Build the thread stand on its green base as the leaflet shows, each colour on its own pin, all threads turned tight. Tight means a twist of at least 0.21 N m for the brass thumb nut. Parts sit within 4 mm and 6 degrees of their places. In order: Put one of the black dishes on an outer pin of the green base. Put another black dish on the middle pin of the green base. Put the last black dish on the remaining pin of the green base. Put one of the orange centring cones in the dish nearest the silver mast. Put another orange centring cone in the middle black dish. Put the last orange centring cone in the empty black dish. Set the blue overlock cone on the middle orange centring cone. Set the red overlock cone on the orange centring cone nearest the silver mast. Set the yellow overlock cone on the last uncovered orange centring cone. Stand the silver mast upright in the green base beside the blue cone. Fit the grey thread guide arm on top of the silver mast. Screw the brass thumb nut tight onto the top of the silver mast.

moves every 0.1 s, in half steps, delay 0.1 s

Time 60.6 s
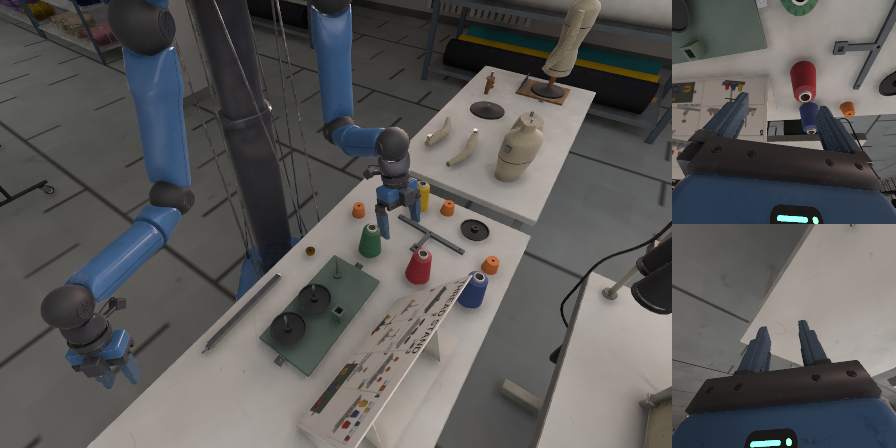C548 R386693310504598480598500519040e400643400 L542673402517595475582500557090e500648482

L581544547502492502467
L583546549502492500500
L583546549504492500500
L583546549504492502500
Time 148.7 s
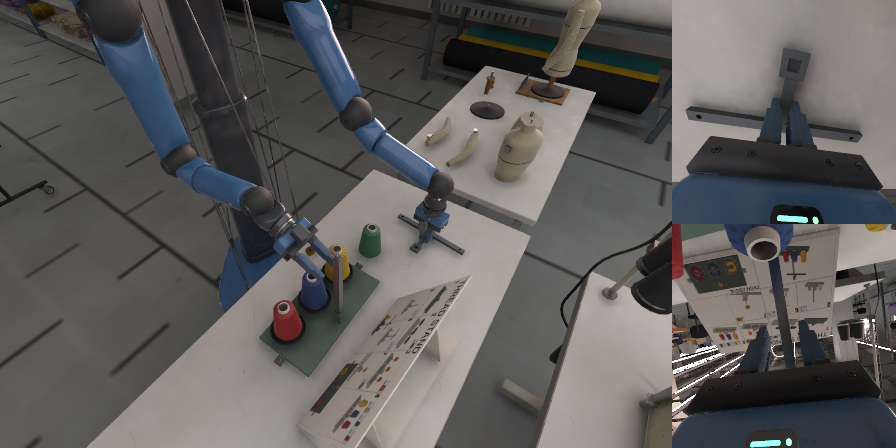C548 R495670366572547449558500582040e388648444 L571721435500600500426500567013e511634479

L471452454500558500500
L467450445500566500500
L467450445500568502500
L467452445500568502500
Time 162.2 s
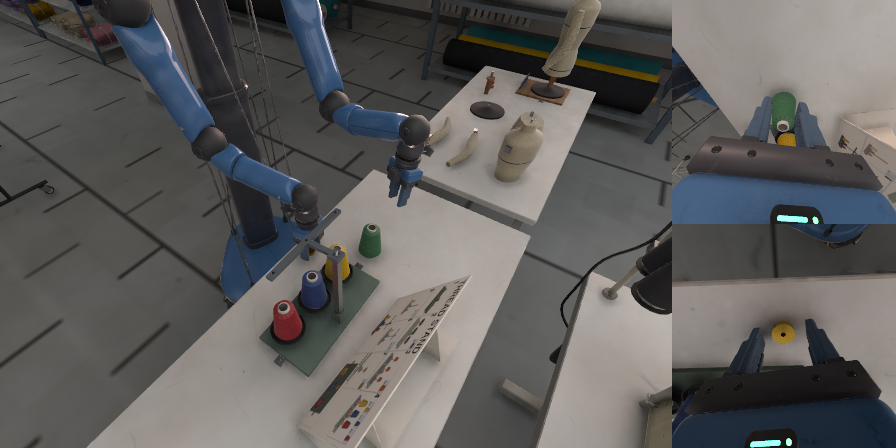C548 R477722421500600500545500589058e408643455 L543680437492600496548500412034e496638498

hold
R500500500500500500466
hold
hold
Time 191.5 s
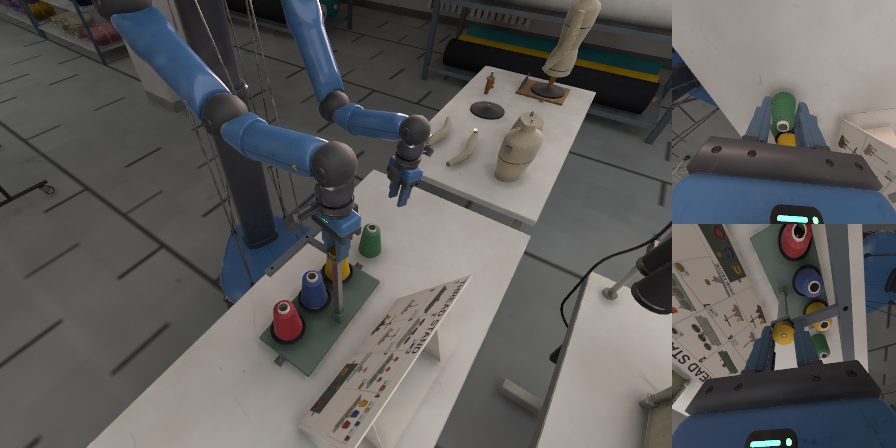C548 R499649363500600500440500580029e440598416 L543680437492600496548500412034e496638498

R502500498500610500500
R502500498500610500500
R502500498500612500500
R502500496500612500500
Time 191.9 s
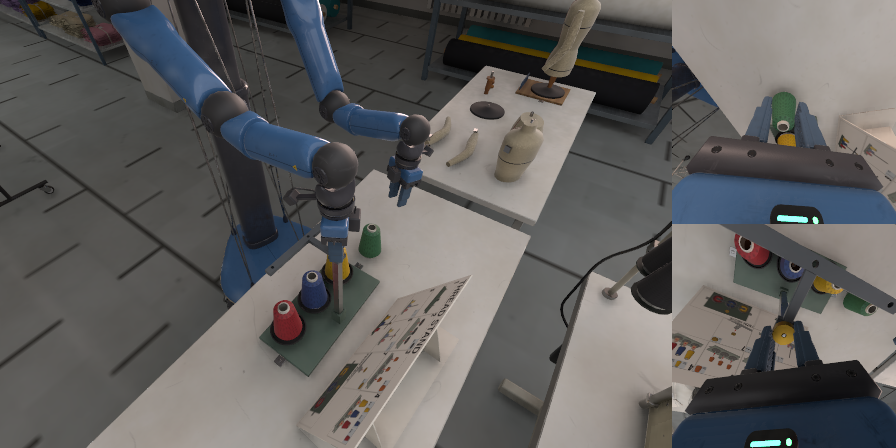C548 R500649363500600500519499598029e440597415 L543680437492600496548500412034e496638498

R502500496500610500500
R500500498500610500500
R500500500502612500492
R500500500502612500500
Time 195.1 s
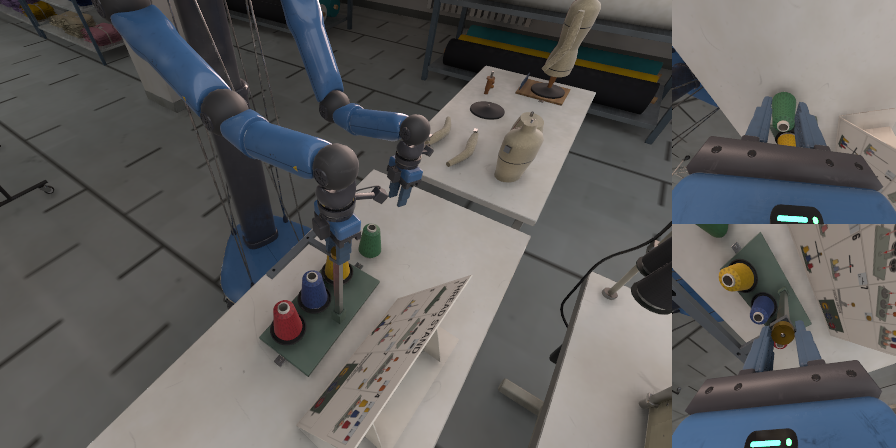C548 R500649362500600500554500416039e440596415 L543680437492600496548500412034e496638498

hold
R500498502
hold
hold
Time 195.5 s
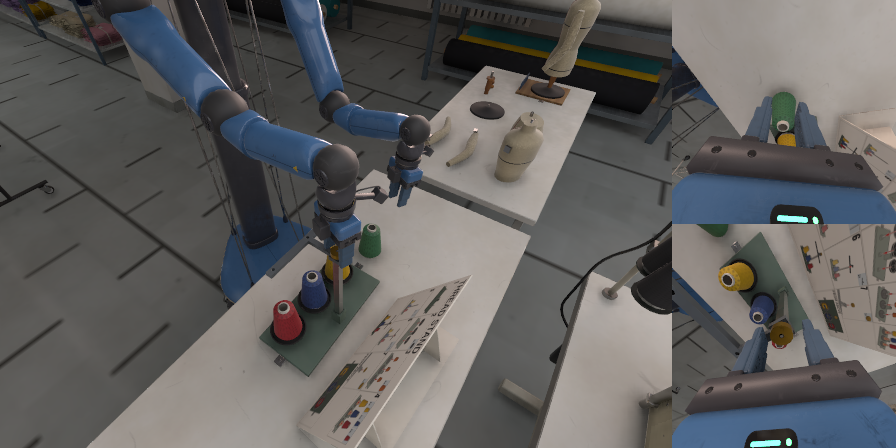C548 R500649362500600500555500416050e440596415 L543680437492600496548500412034e496638498

hold
R500500500500486500500
R498500500500470500500
R498500502500458500500
R498500502498448500500
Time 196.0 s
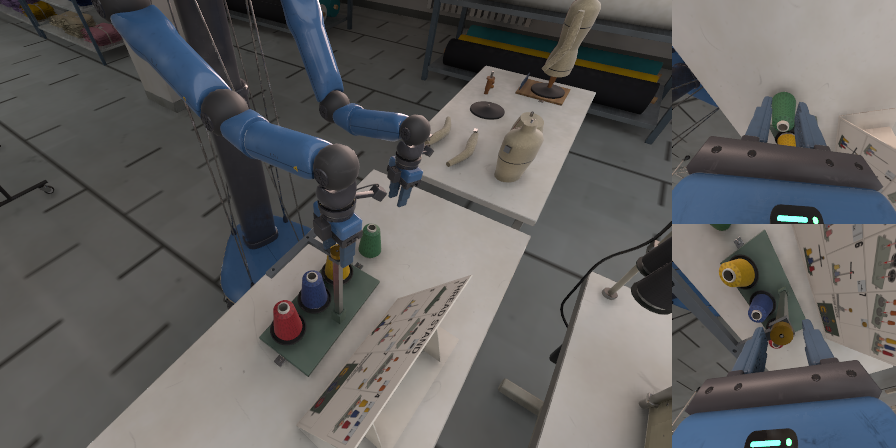C548 R500649362500600500564500423050e440596415 L543680437492600496548500412034e496638498

R500498502498442500500
R500498502500442500500
R498498502500446500500
R498500502500452500500
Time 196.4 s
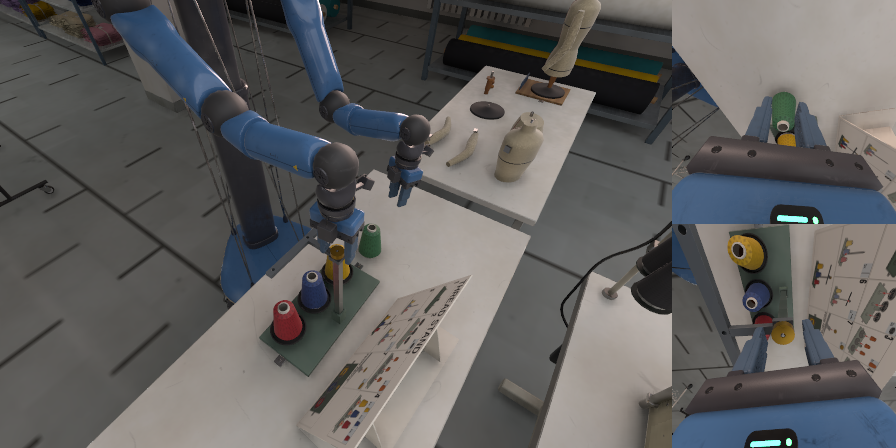C548 R500649362500600500589500455050e440597415 L543680437492600496548500412034e496638498

R498500502500464500500
R500498502500476500492
hold
R500500500500498500500
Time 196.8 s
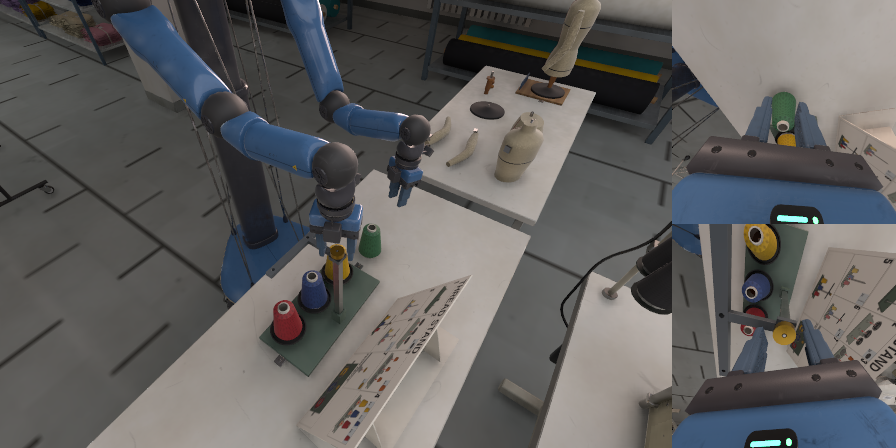C548 R500649362500600500598500482050e440598415 L543680437492600496548500412034e496638498

hold
hold
R500498500500500500492
hold
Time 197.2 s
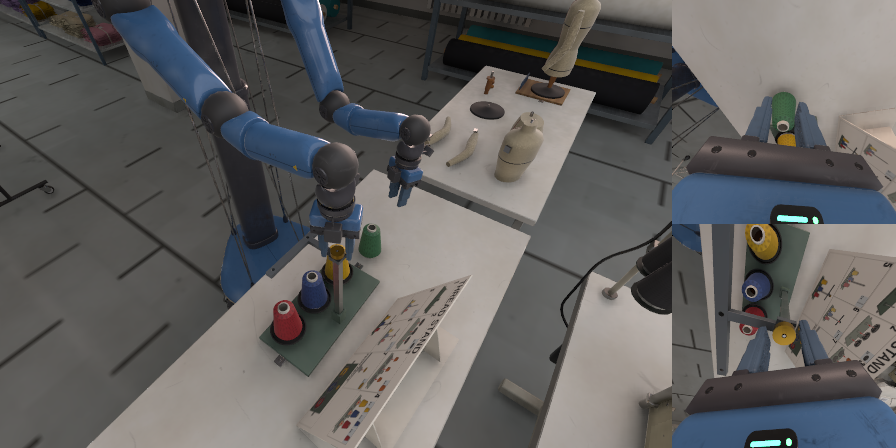C548 R500649362500600500599500483042e440597415 L543680437492600496548500412034e496638498

R498498502500500500492
hold
R500500500500500500492
hold
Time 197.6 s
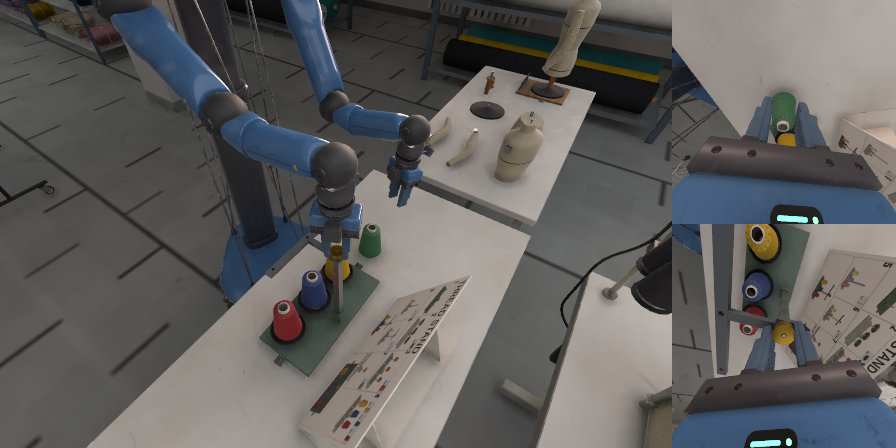C548 R500649362500600500599500483029e440598415 L543680437492600496548500412034e496638498

hold
hold
hold
R500500500500536500500
R500500500500572500500
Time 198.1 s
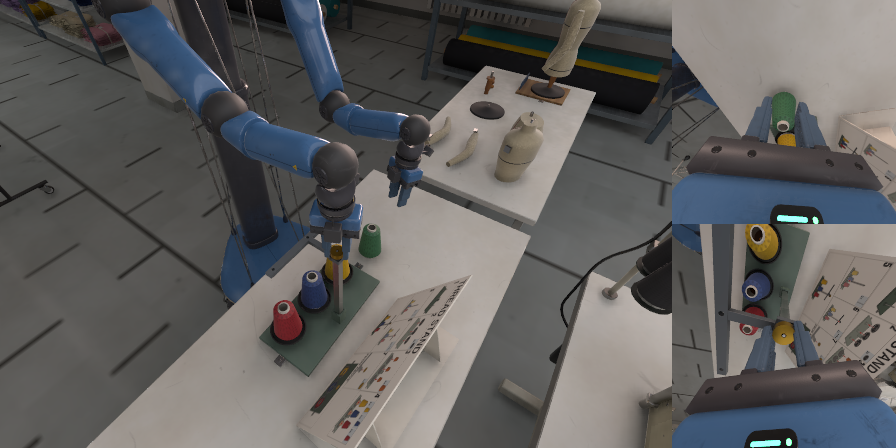C548 R500649362500600500599500483029e440597415 L543680437492600496548500412034e496638498

R500500498500584500500
R500500498500586500500
R500500498500588500500
R500498498500582500500
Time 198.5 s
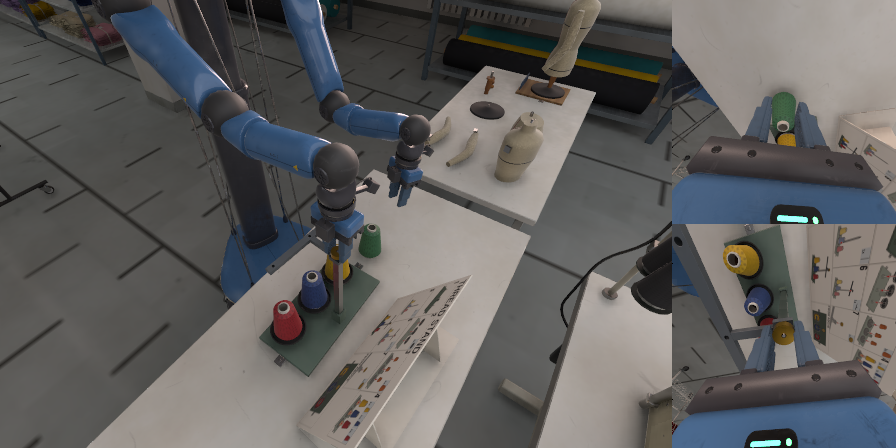C548 R500649362500600500573500432030e440597415 L543680437492600496548500412034e496638498

R502498500500550500500
R502498500500518500500
hold
hold
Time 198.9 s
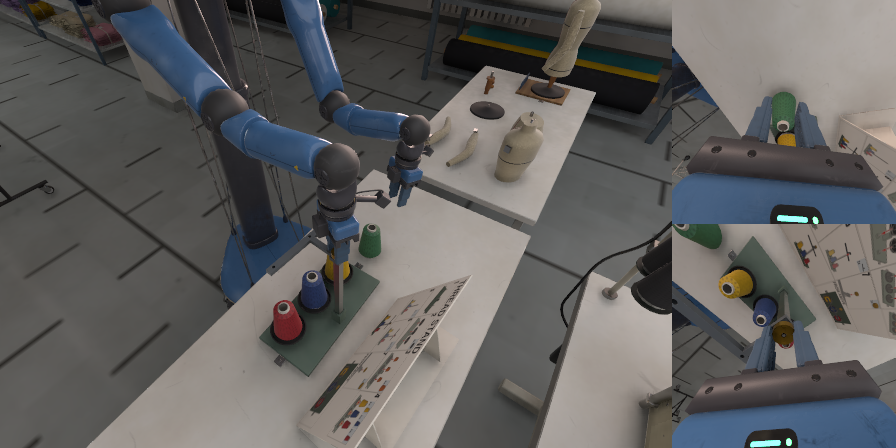C548 R500649362500600500541500409028e441596415 L543680437492600496548500412034e496638498

hold
hold
R500500500500522500492
R500500500500542500500
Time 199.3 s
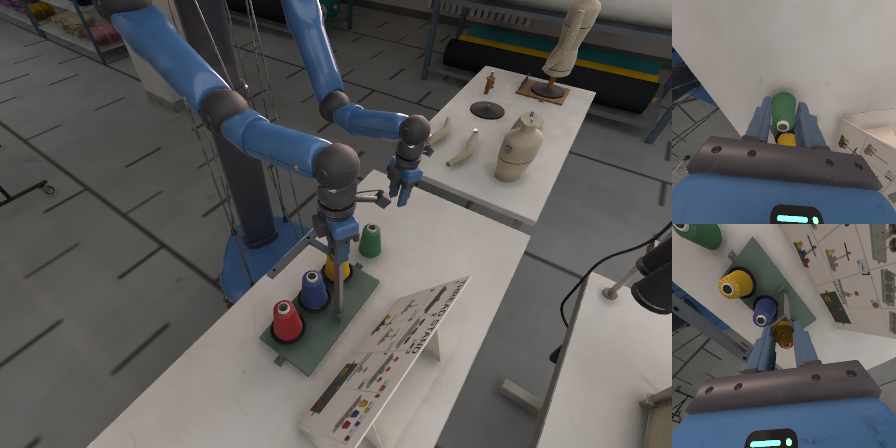C548 R500649362500600500541500409027e441596415 L543680437492600496548500412034e496638498

R500500500500532500500
hold
hold
hold
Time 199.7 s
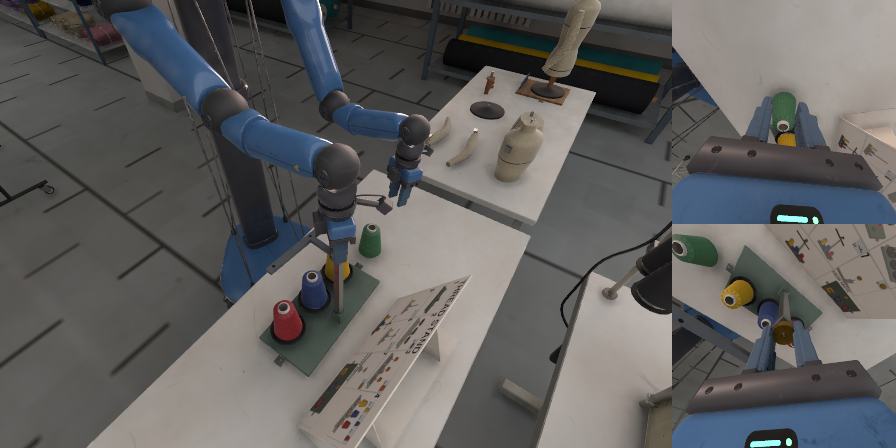C548 R500649362500600500523500403028e441596415 L543680437492600496548500412034e496638498

hold
R500500500498504498522
hold
R500498498500502500500
hold
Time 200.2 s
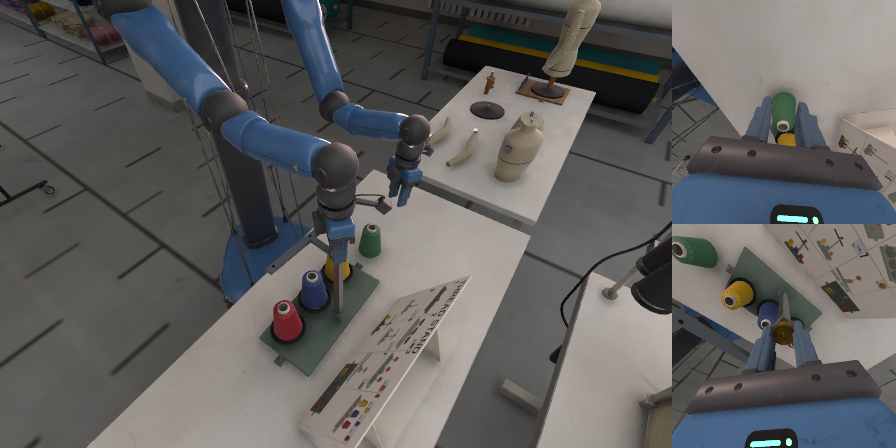C548 R500649362501600500522500403032e440597415 L543680437492600496548500412034e496638498

R500500500
hold
hold
hold
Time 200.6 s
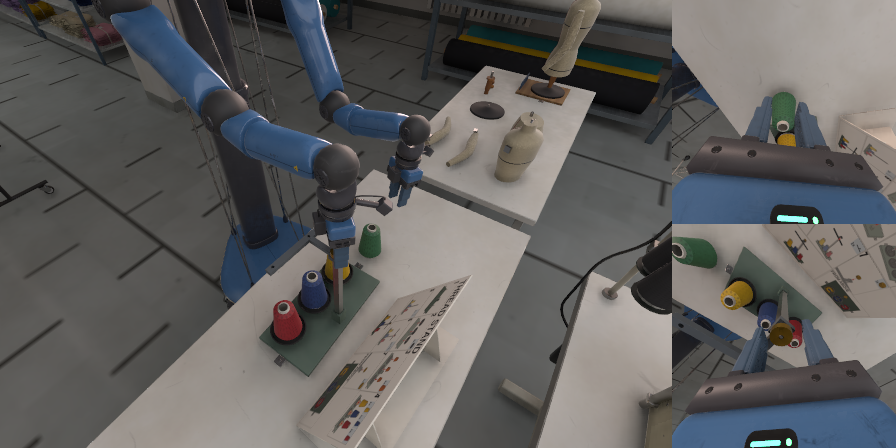C548 R500649362500600500522500402050e440596415 L543680437492600496548500412034e496638498

R498498502500484500500
R498500502500466500500
R500500502500452500500
R500500502500442500500
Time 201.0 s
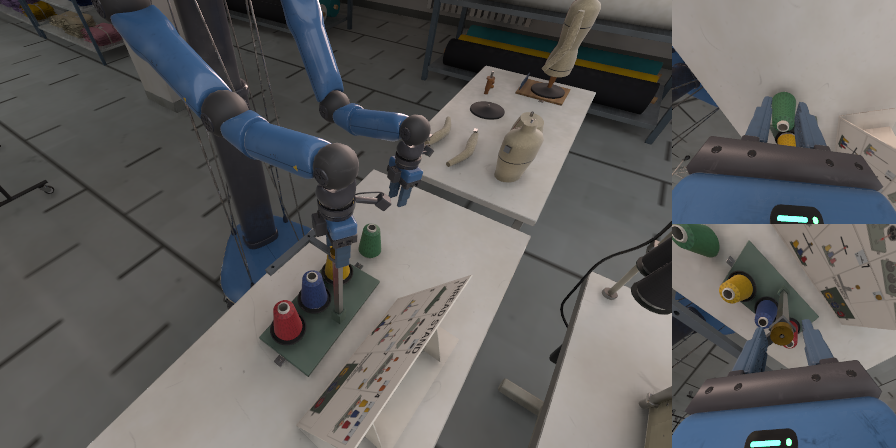C548 R500649362500600500538500407050e440597415 L543680437492600496548500412034e496638498

R498498502500436500500
R498498502500434500500
R498498502500434500500
R498500502500436500500
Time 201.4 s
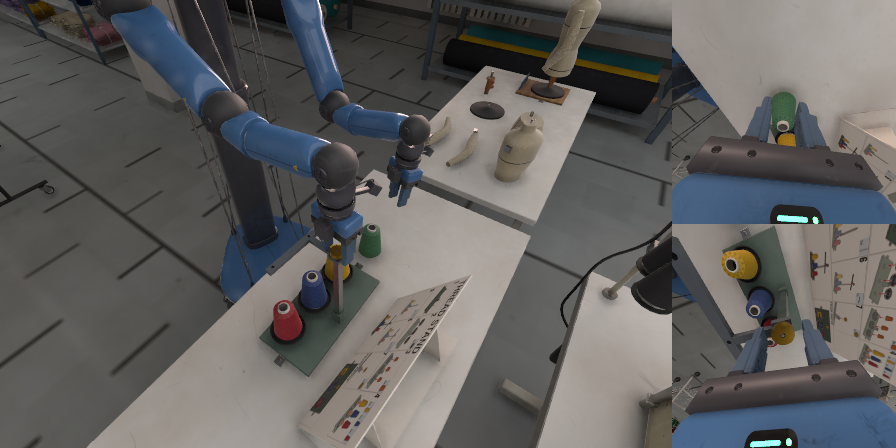C548 R500649362500600500577500436050e440597415 L543680437492600496548500412034e496638498

R500500502500440500500
R500498502500446500500
R498498502500458500500
R498500502500472500492
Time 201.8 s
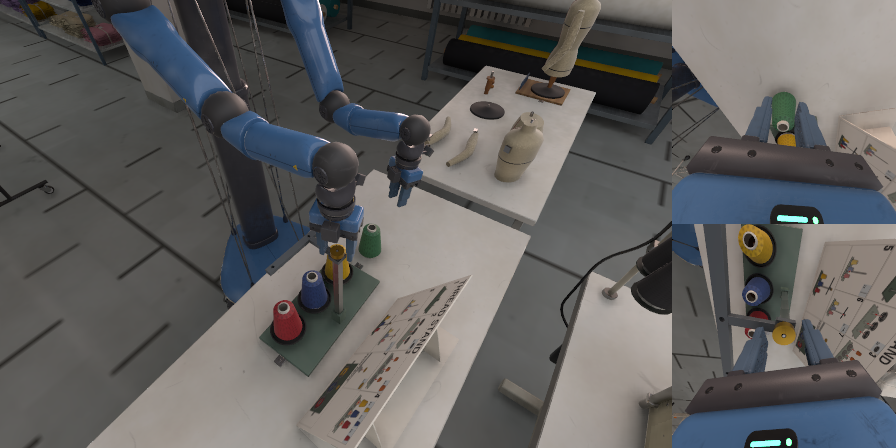C548 R500649363500600500597500474050e440597415 L543680437492600496548500412034e496638498

R500500502500486500500
hold
hold
hold
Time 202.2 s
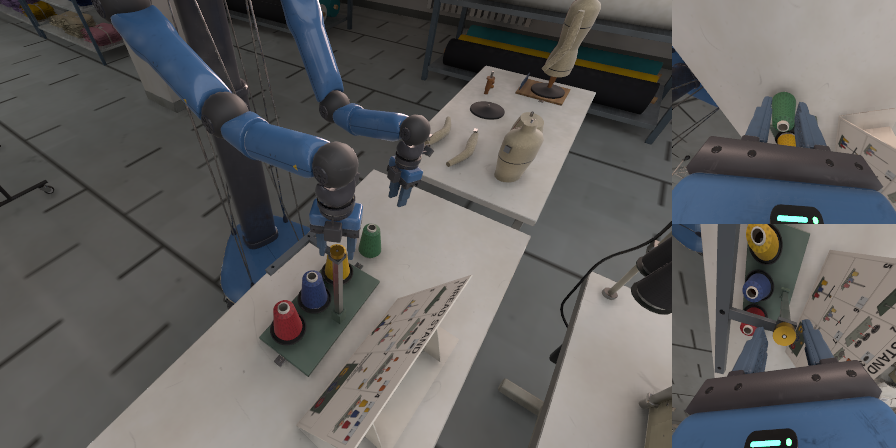C548 R500649363500600500599500483047e440598416 L543680437492600496548500412034e496638498

R498500500500500500492
hold
R498500500500500500492
R500498500
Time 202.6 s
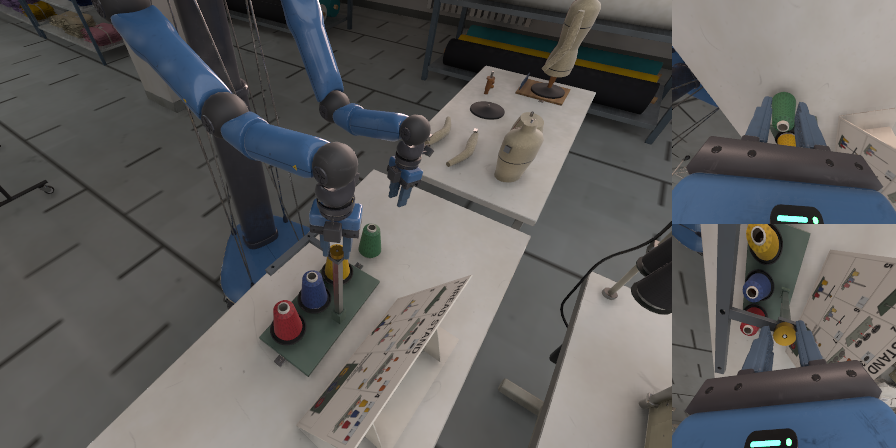C548 R500649363500600500599500483029e440598415 L543680437492600496548500412034e496638498

R500498500500500500492
hold
hold
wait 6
R502498500500536500500
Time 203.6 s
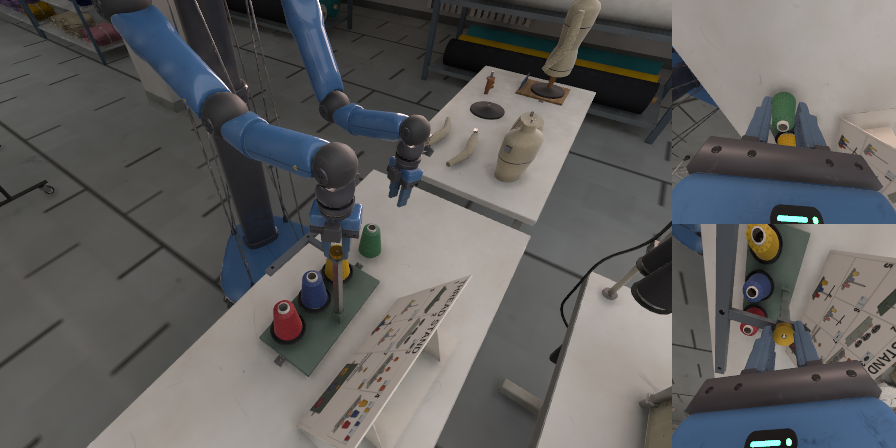C548 R500649363500600500599500483029e440598415 L543680437492600496548500412034e496638498

R502498500500572500500
R502498500500586500500
R502498500500586500500
R502498498500586502500
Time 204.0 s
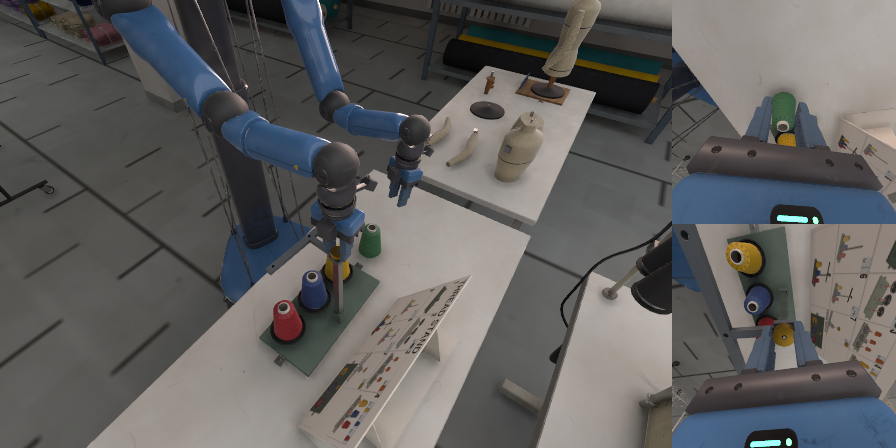C548 R500649363500600500578500438029e440597415 L543680437492600496548500412034e496638498

R500498498500582500500
R500498500500552500500
R500498500500520500500
hold
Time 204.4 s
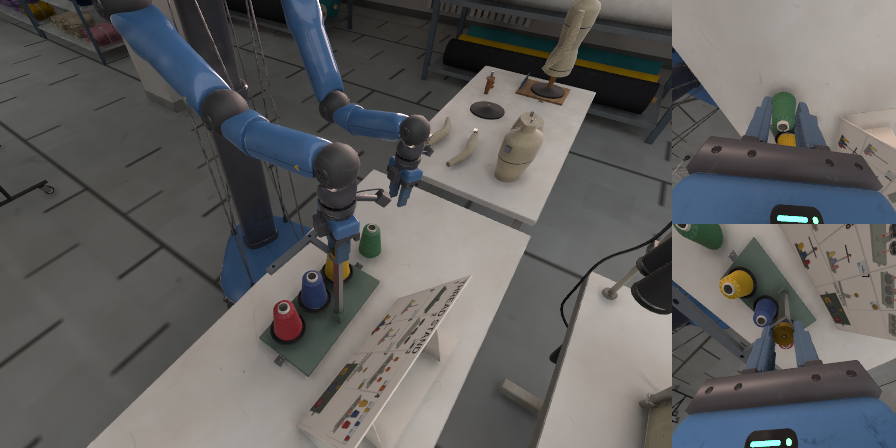C548 R501649362500600500541500409028e441596415 L543680437492600496548500412034e496638498

hold
R500498500500522500500
R500498500500542500500
R500498502500530500492
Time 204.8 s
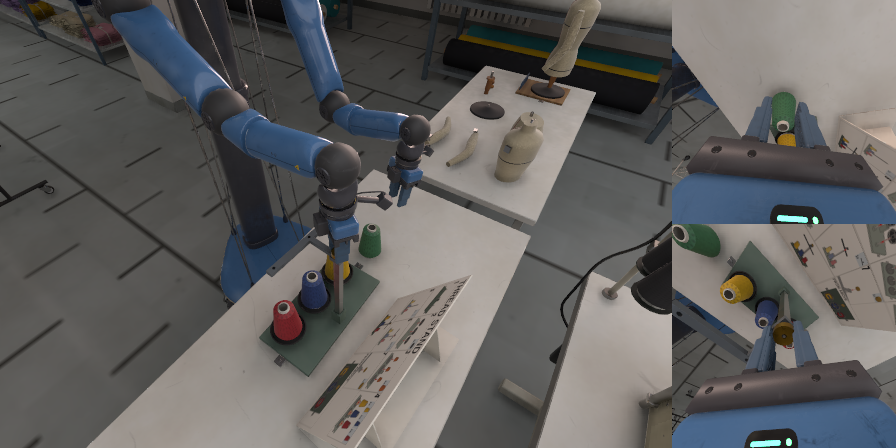C548 R501649362500600500530500405028e441596415 L543680437492600496548500412034e496638498

R500498500500512500500
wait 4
R500498500500502500522
hold
hold
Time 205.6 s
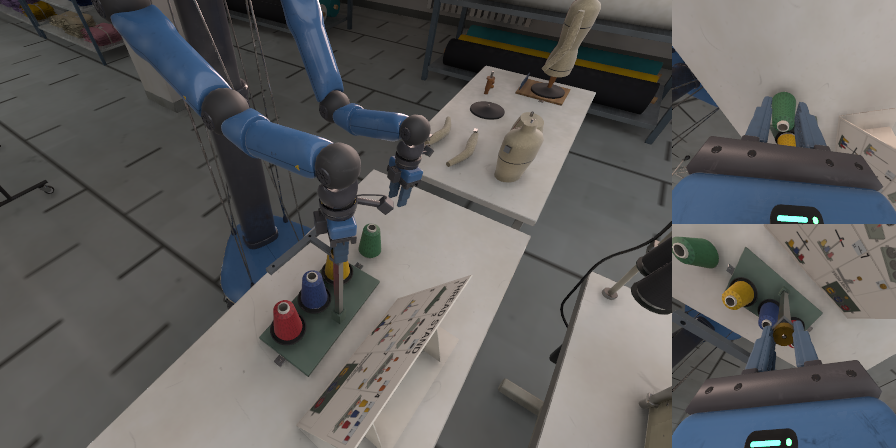C548 R501649362500600500522500403028e441595415 L543680437492600496548500412034e496638498

hold
hold
hold
hold
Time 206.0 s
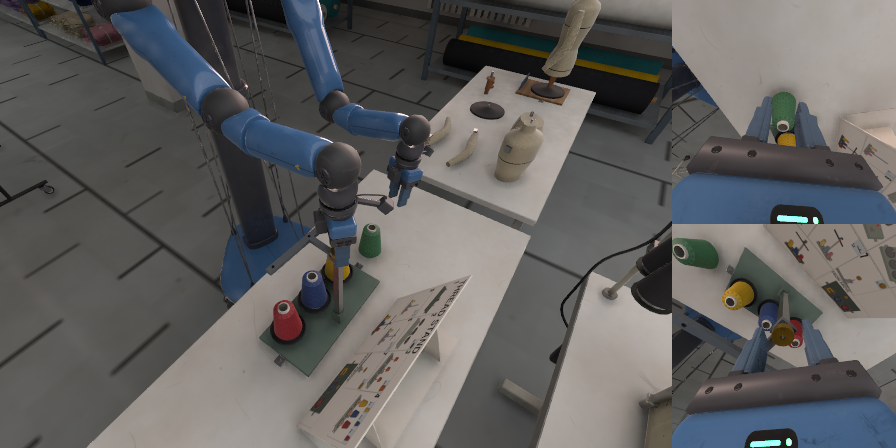C548 R501649362500600500522500402050e441595415 L543680437492600496548500412034e496638498

hold
hold
hold
R498502502
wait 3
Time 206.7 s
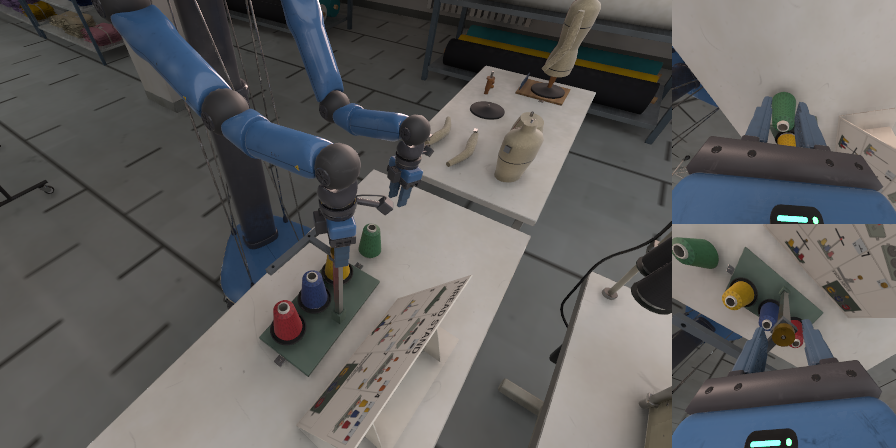C548 R501649362500600500522500402050e441596415 L543680437492600496548500412034e496638498

R500482500
R496466498498500500520
R478460484
R457464465
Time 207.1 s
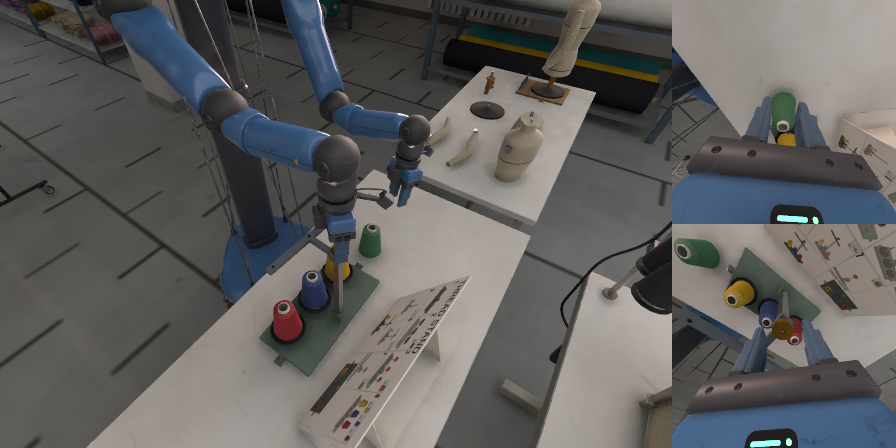C548 R500644362500600499522499402050e441596415 L543680437492600496548500412034e496638498

R439468451
R431476445
R429480445
R435478449
